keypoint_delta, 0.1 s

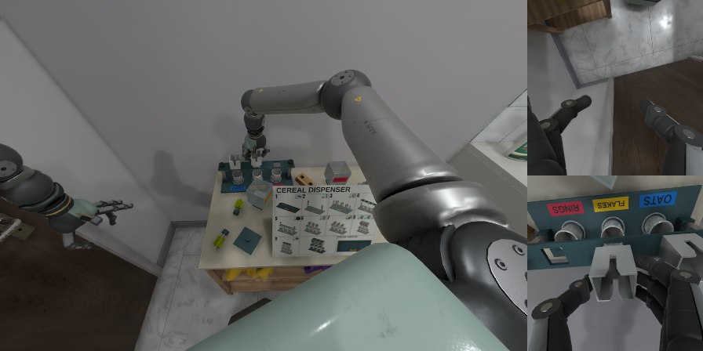R -35 561 632, -1 97 26, -100 0 -6, 45, tips 0 -32 145, 23 30 147, 0 30 147, -23 30 147. L -510 532 233, 0 100 0, -30 0 -95, 60, tips 0 40 145, 23 -103 129, 0 -38 147, -23 -102 129. Base. Head -25 48. Camera 756, 0 75 67, 100 0 0

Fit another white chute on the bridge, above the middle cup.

R500513499485500502515500503t500513497i500493499m500493499r500493499 L500500500499500496501500504t500500500i500501501m500500500r500500500 B500500500 E501500
